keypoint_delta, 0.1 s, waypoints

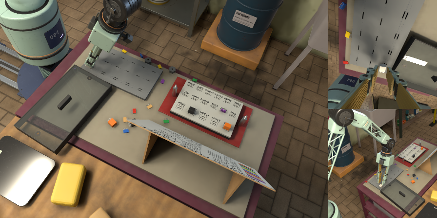R -213 862 702, -40 91 11, -27 0 -96, 29. Base. Camera 1800, 7 87 49, 100 -8 0

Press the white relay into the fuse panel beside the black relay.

R499510500502501500502501500 B500500500
